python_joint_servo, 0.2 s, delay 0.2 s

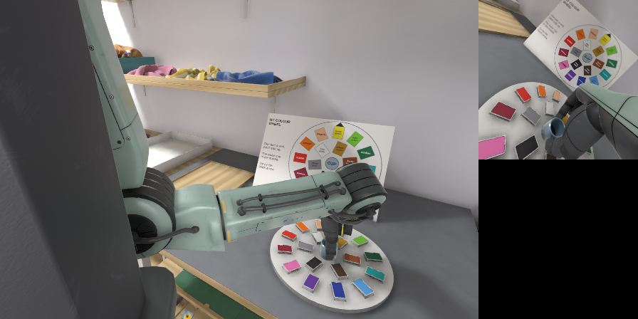R joints 83 2 92 31 -74 -62, 242 -438 44, -2 -3 -100, 90 -43 0, 24, tips 20 25 149, 20 83 150, 8 55 76, -14 51 67. Torso joints 775. Base. Camera -204 -163 484, 91 -10 -40, -11 -99 0
arm.servo_j([1.453, 0.043, 1.607, 0.541, -1.287, -1.082])
arm.gripper.move(0.024)
arm.move_thumb(0.020, 0.025, 0.149)
arm.move_index(0.020, 0.083, 0.150)
arm.move_middle(0.008, 0.055, 0.076)
arm.move_ring(-0.014, 0.051, 0.067)
torso.move(0.775)
base.move(0.000, 0.000, 0.000)

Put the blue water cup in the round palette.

arm.servo_j([1.453, 0.042, 1.667, 0.533, -1.337, -1.052])
arm.gripper.move(0.035)
arm.move_thumb(0.020, 0.019, 0.149)
arm.move_index(0.019, 0.092, 0.150)
arm.move_middle(0.008, 0.054, 0.083)
arm.move_ring(-0.013, 0.048, 0.075)
